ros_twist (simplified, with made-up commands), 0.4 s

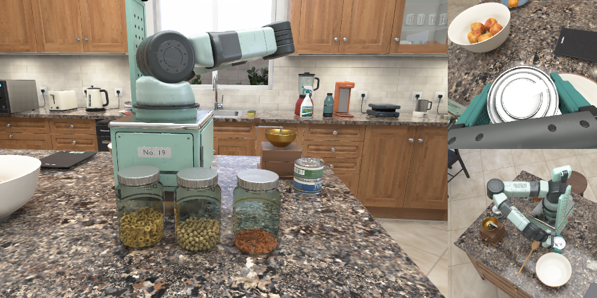R -178 200 1141, -69 -38 -62, -48 88 0, 87. Camera 200 -750 1250, -8 97 -24, 100 8 1

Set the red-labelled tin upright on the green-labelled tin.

twist: {linear: {x: 0.179, y: 0.069, z: 0.037}, angular: {x: 0.00, y: 0.00, z: -0.72}}
gripper: {position: 0.077}
